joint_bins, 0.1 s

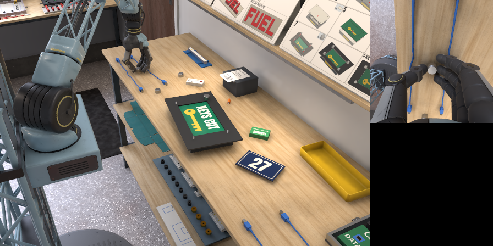R joints -49 49 12 84 -11 48 53, 489 643 24, -1 1 -100, 98 18 0, 20, tips 0 -21 176, 30 19 178, 0 22 179, -30 18 177. Torso joints 487. Camera 98 -1019 869, 29 77 -57, 93 -37 -2

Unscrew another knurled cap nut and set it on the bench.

128 128 128 128 128 128 128 9 128 126 129 128 128 128 128 131 129 128 128 128 128
